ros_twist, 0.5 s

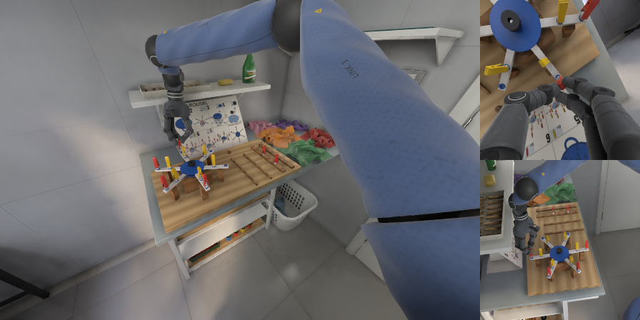R 844 145 166, -5 10 -99, 30 95 8, 0, tips 0 -10 175, 15 12 179, -15 1 175. Base. Head -10 35. Camera 144 -16 516, 80 -14 -58, -17 -99 0

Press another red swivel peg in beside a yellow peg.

twist: {linear: {x: -0.001, y: 0.000, z: -0.024}, angular: {x: 0.00, y: 0.00, z: 0.00}}
gripper: {position: 0.000}
thumb: {thumb_x: 0.000, thumb_y: 0.000, thumb_z: 0.002}
index: {index_x: 0.000, index_y: 0.000, index_z: 0.000}
middle: {middle_x: 0.000, middle_y: 0.000, middle_z: 0.000}
cmd_vel: {linear: {x: 0.000, y: 0.000}, angular: {z: 0.000}}
head: {pan: 0.00, tilt: 0.00}
